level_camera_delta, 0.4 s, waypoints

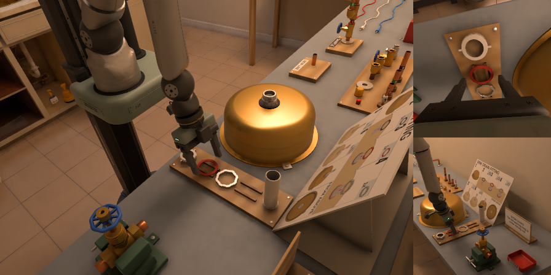R -52 540 509, 20 96 -20, 71 0 71, 74. Camera 584, -7 67 74, 100 10 0

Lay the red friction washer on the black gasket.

R500513499500501500500
